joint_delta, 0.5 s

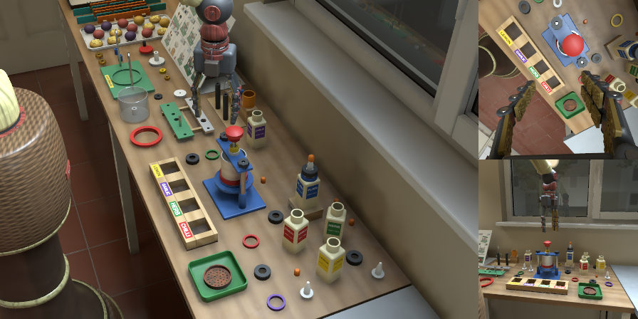R joints 11 13 28 86 0 53 96, 611 -110 1179, 0 0 -100, 96 -29 0, 77. Torso joints 378. Base. Camera 516 -1274 2001, 10 76 -64, 99 -12 1

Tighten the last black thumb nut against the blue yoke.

R500498500502499502495514 B500500500
